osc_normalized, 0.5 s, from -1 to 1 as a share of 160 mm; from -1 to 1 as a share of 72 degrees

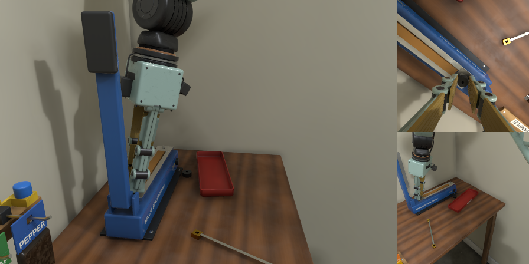R 902 -97 103, 18 14 -97, -55 84 2, 26. Camera 692 451 400, 13 -94 -32, -99 -14 1

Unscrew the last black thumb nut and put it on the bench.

[0.013, -0.006, 0.002, 0.001, -0.002, 0.557, 0.77]
